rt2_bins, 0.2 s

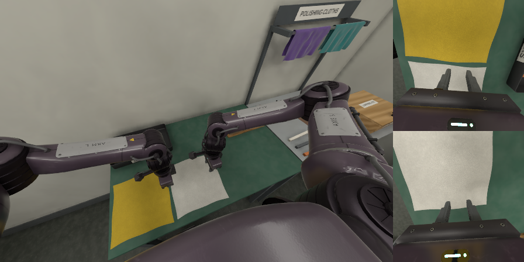R 389 -209 69, 5 0 -100, 100 -3 5, 38. L 397 0 69, 5 1 -100, 100 -3 5, 36. Base. Camera 129 -32 684, 61 -25 -76, -38 -92 0

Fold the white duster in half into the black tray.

0 116 118 120 128 132 128 166 116 117 121 128 131 128 164 128 128 128
